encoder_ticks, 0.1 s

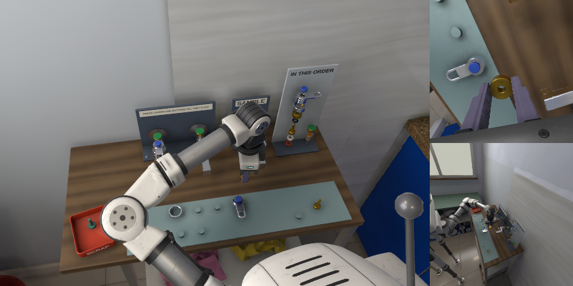R joints -41 108 70 112 66 100 32, 632 -137 97, 0 -1 -100, 95 -32 1, 27. Torso joints 621. Base. Camera 115 164 924, 60 -24 -76, -34 -94 3
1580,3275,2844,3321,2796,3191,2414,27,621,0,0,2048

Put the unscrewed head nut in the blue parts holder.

1593,3245,2855,3392,2809,3164,2446,0,622,0,0,2048
